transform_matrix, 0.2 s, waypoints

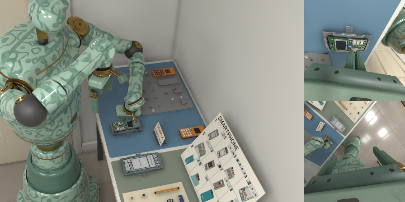R 347 -138 510, 0 0 -100, 0 -100 0, 110. L 310 182 65, -31 19 -93, -85 -50 18, 7. Base. Camera 761 -1053 1465, -18 70 -69, 95 31 7
right matrix: 1.000 0.001 -0.005 0.347 0.001 -1.000 -0.003 -0.138 -0.005 0.003 -1.000 0.510; gripper: 0.110
left matrix: 0.433 -0.847 -0.308 0.310 -0.846 -0.500 0.186 0.182 -0.311 0.181 -0.933 0.065; gripper: 0.007
base: 0.000 0.000 0.000

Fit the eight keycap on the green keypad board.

right matrix: 1.000 0.001 -0.005 0.347 0.001 -1.000 -0.002 -0.138 -0.005 0.002 -1.000 0.510
left matrix: 0.414 -0.856 -0.309 0.309 -0.859 -0.480 0.178 0.176 -0.301 0.192 -0.934 0.060; gripper: 0.004
